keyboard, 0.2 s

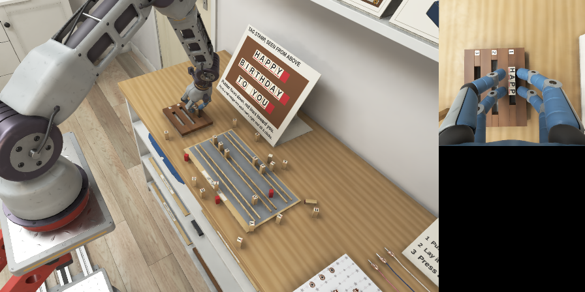R -88 780 990, -23 90 37, 85 0 53, 18, tips 18 -17 147, 18 16 147, -18 17 147, -18 -17 147. Base. Camera 834, 1 72 70, 100 -1 0

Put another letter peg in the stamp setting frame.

> r15 s1 z3
